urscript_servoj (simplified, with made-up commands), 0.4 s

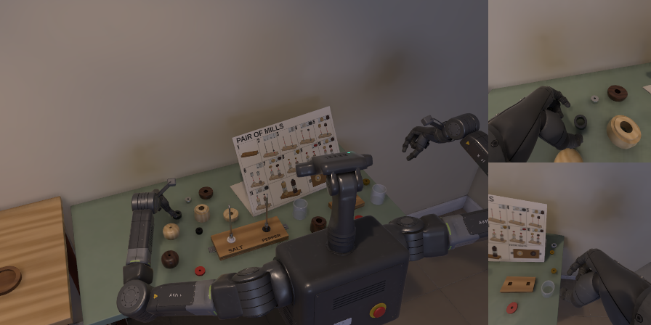R joints 75 110 -44 110 -70 67 -149, 371 -471 242, 12 37 -92, 95 -30 0, 16, tips 15 25 124, 15 69 125, 6 44 74, -10 40 66, -21 39 59. L joints 57 55 -37 89 69 -62 40, 610 318 58, 8 -47 -88, -98 -18 1, 40, tips 15 -9 125, 15 -84 125, 6 -44 74, -10 -40 66, -22 -39 60. Torso joints 203. Base. Camera -531 452 1164, 73 -27 -63, -36 -93 -2
right: servoj([1.3112, 1.9269, -0.7721, 1.9250, -1.2296, 1.1737, -2.5996])
right: rq_move(213)
right: set_thumb([0.015, 0.025, 0.124])
right: set_index([0.015, 0.069, 0.125])
right: set_middle([0.006, 0.044, 0.074])
right: set_ring([-0.010, 0.040, 0.066])
right: set_little([-0.021, 0.039, 0.059])
left: servoj([1.0014, 0.9669, -0.6370, 1.5552, 1.2064, -1.0766, 0.6929])
left: rq_move(150)
left: set_thumb([0.015, -0.009, 0.125])
left: set_index([0.015, -0.084, 0.125])
left: set_middle([0.006, -0.044, 0.074])
left: set_ring([-0.010, -0.040, 0.066])
left: set_little([-0.022, -0.039, 0.060])
set_torso([0.203])
set_base([0.000, 0.000, 0.0000])

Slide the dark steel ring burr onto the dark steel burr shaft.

right: rq_move(214)
right: set_thumb([0.015, 0.026, 0.124])
right: set_index([0.015, 0.068, 0.125])
right: set_middle([0.006, 0.044, 0.075])
left: servoj([0.9982, 0.9603, -0.6404, 1.5482, 1.1838, -1.0682, 0.7137])
left: set_ring([-0.010, -0.040, 0.067])
left: set_little([-0.021, -0.039, 0.060])
set_base([0.000, 0.000, 0.0001])
